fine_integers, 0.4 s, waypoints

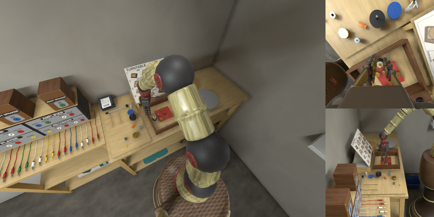R 583 45 129, 0 0 -100, 91 -41 0, 22. Base. Camera 44 160 900, 54 -24 -80, -41 -91 0
58328,4502,12855,-26369,-17010,-11,2160,0,0,0

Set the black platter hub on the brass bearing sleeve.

63717,16889,10413,-29222,-11433,104,7221,3,1,-2
